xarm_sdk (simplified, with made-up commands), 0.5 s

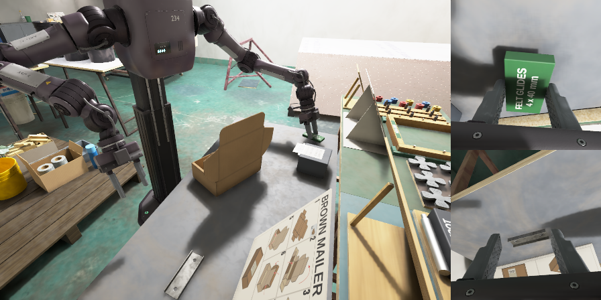R 430 -358 155, 49 0 -87, 0 100 0, 57. L 560 483 42, 41 0 -91, -1 100 0, 46. Base. Camera 951 -504 605, -59 58 -56, 70 71 0
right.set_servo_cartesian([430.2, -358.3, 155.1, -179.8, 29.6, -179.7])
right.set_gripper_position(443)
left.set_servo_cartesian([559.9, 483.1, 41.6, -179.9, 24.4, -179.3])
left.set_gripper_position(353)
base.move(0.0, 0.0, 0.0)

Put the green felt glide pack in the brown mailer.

right.set_servo_cartesian([429.3, -358.5, 155.3, -179.8, 29.6, -179.7])
left.set_servo_cartesian([521.7, 401.1, 99.1, -180.3, 28.8, -181.5])
left.set_gripper_position(277)
